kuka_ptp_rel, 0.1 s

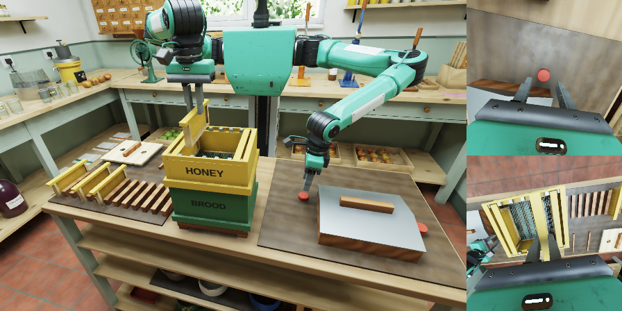R joints 109 8 -101 52 -70 95 40, 736 -49 373, 0 0 -100, 6 -100 0, 17. L joints 89 48 -107 95 -88 69 -44, 611 267 91, 0 -10 -99, -100 0 0, 52. Torso joints 662. Camera 1273 218 587, -81 -25 -52, -27 96 -4

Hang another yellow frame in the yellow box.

R: PTP_REL {A1 -0.40, A2 -3.08, A3 0.20, A4 -3.03, A5 0.03, A6 0.21, A7 0.15}
R: GRIP(0.0)
